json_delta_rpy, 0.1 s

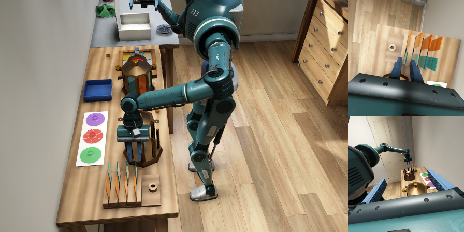R 347 -159 388, 3 100 -7, 100 -3 8, 110. L 384 586 154, 1 38 -92, 100 -3 0, 22. Base. Camera 286 1304 1033, -4 -73 -69, -100 6 0

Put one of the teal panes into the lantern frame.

{"left": {"position": {"x": 0.1, "y": 0.0, "z": -3.8}}}
